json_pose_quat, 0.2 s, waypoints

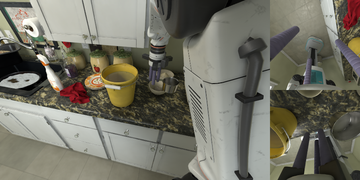R 498 -394 224, 0 -1 -100, -27 -96 1, 29. L 689 249 366, 0 0 -100, 57 -82 0, 116. Camera 128 -45 570, 65 -41 -64, -53 -85 0
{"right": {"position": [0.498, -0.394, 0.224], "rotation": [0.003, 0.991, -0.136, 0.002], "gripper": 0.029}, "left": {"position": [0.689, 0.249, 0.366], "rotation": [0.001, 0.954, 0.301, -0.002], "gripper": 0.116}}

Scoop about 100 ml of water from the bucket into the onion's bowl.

{"right": {"position": [0.525, -0.368, 0.264], "rotation": [-0.001, 0.995, -0.097, 0.003], "gripper": 0.000}}
